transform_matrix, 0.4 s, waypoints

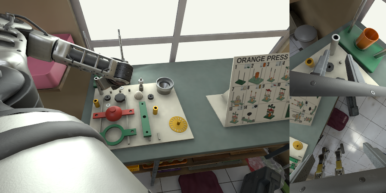R 504 -212 407, 0 0 -100, 0 -100 0, 110. L 328 499 125, 5 76 -65, 100 -6 1, 36. Base. Head 41 48. Camera 99 52 540, 50 44 -74, 66 -75 0
right matrix: 1.000 0.000 0.002 0.504 0.000 -1.000 0.003 -0.212 0.002 -0.003 -1.000 0.407; gripper: 0.110
left matrix: 0.032 0.998 0.047 0.328 0.645 -0.057 0.762 0.499 0.764 0.006 -0.646 0.125; gripper: 0.036
base: 0.000 0.000 0.000
head: 0.722 0.837

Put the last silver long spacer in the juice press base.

right matrix: 1.000 0.000 0.002 0.505 0.000 -1.000 0.003 -0.212 0.002 -0.003 -1.000 0.406
left matrix: 0.027 0.999 0.037 0.319 0.644 -0.046 0.764 0.497 0.764 0.003 -0.645 0.126
